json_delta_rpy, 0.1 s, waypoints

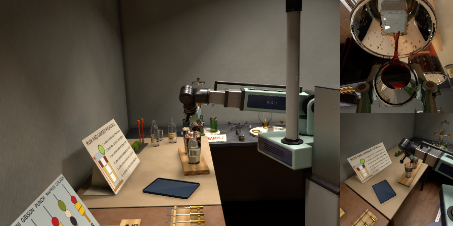R 365 442 182, 39 -32 -86, 63 78 0, 44. Base. Camera -1237 1023 614, 95 -26 -20, -28 -96 -6

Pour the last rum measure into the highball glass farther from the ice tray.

{"arm": {"position": {"x": -0.7, "y": 0.0, "z": 1.3}, "rotation": {"roll": -3.5, "pitch": -4.5, "yaw": 0.1}, "grip": 0.34}, "base": {"forward": -0.2, "left": 0.1, "turn_left": 0.0}}
